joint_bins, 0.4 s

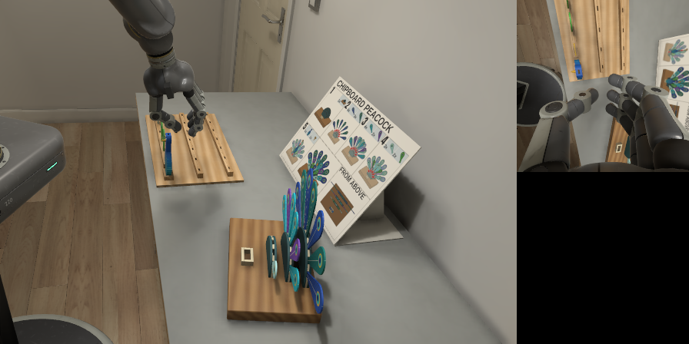R joints 1 11 58 132 -27 27 43, 331 381 193, 18 29 -94, 90 33 27, 14, tips 0 -20 176, 30 18 178, 0 17 179, -30 17 178. Torso joints 752. Base. Camera 672 -567 694, -12 84 -53, 97 21 11

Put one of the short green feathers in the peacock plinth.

69 170 123 98 41 181 199 23 128 128 128 128 128 128 128 128 128 128 128 128 128 128 128 128
